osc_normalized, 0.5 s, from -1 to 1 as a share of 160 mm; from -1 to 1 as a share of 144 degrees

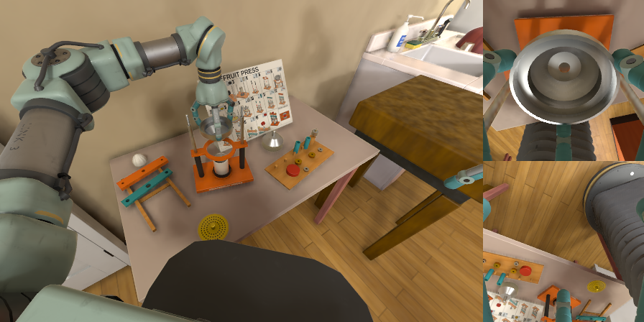R 333 -371 339, 0 0 -100, -64 77 0, 142, tips 0 -82 147, 71 41 147, -71 41 147. L 583 197 224, 0 1 -100, 82 -58 0, 101, tips 0 59 147, 50 -28 147, -51 -29 147. Base. Camera 104 14 598, 67 14 -73, 20 -98 0

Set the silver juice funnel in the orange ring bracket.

[-0.001, 0.002, 0.001, 0.000, 0.000, 0.000, -1.00, 0.000, 0.000, 0.000, 0.000, 0.000, 0.000, 0.000, 0.000, 0.000, -0.075, -0.012, -0.032, 0.000, 0.000, 0.000, -0.21, 0.000, 0.000, 0.000, 0.000, 0.000, 0.000, 0.000, 0.000, 0.000, 0.000, 0.000, 0.000]
